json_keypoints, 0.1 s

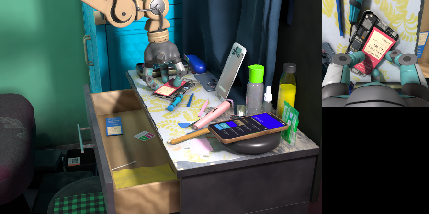R 433 621 772, 16 2 -99, -97 -17 -16, 52, tips 0 -36 119, 32 18 120, -31 18 119. Camera 1159 -273 1224, -58 70 -42, 77 63 -3
{"arm": {"points": [414.1, 618.0, 890.9, 467.5, 626.9, 778.0, 397.9, 614.5, 766.7], "thumb": [0.0, -36.0, 119.3], "index": [31.6, 18.3, 119.6], "middle": [-31.2, 18.0, 119.5]}}

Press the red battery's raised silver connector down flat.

{"arm": {"points": [414.1, 618.2, 891.8, 467.7, 627.3, 779.0, 398.1, 614.8, 767.6], "index": [31.9, 17.9, 119.7], "middle": [-31.1, 18.1, 119.7]}}
